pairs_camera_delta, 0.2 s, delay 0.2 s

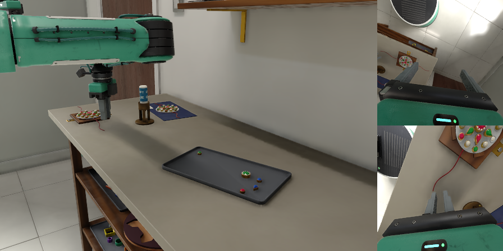R -291 -36 1122, 0 95 32, 24 -31 92, 17. L -663 -343 1213, 0 95 32, -74 -21 64, 110. Base. Camera 1174, 0 -95 -32

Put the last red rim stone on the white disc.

R: position x=+74 y=+25 z=-74 rotation rx=-0.3 ry=-6.6 rz=-2.2 | L: position x=+0 y=+0 z=+1 rotation rx=+0.1 ry=+0.0 rz=+0.0 | base forward=+0 left=+0 turn_left=+0.0
